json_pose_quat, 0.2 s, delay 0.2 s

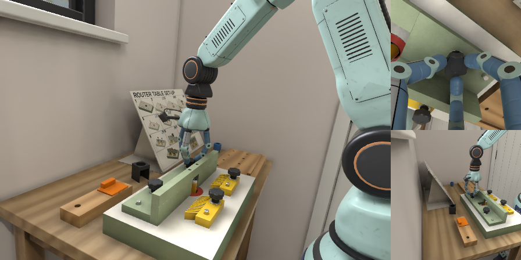R 370 -145 72, 1 0 -100, -3 -100 0, 27, tips 0 -21 147, 19 9 147, -18 12 147. Base. Camera 167 481 312, 29 -93 -23, -94 -32 10
{"arm": {"position": [0.370, -0.145, 0.072], "rotation": [0.001, -1.000, 0.017, -0.007], "gripper": 0.027, "thumb": [0.000, -0.021, 0.147], "index": [0.019, 0.009, 0.147], "middle": [-0.018, 0.012, 0.147]}, "base": [0.000, 0.000, 0.000]}

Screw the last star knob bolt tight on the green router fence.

{"arm": {"position": [0.370, -0.146, 0.075], "rotation": [0.000, -0.996, -0.089, -0.003], "gripper": 0.042, "thumb": [0.000, -0.029, 0.147], "index": [0.023, 0.017, 0.147], "middle": [-0.027, 0.013, 0.147]}}
